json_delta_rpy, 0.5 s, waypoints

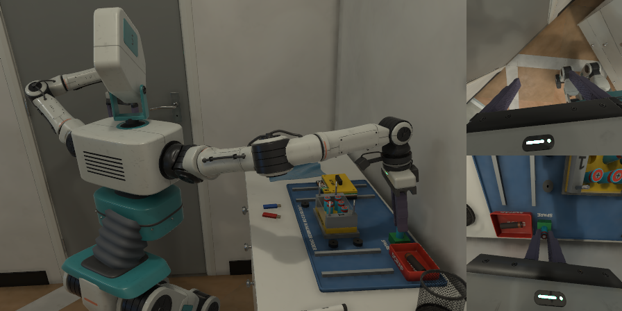R 205 -784 68, 7 -14 -99, 91 42 0, 17. L 334 338 157, 0 0 -100, 0 -100 0, 128. Base. Camera -716 -867 610, 79 50 -37, 52 -85 -6

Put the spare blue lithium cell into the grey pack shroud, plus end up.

{"right": {"position": {"x": -1.9, "y": 12.2, "z": 100.4}, "rotation": {"roll": 0.1, "pitch": 0.1, "yaw": -22.6}, "grip": 0.10}, "left": {"position": {"x": -0.2, "y": 0.0, "z": 0.1}}, "base": {"forward": -0.2, "left": 0.0, "turn_left": 0.0}}
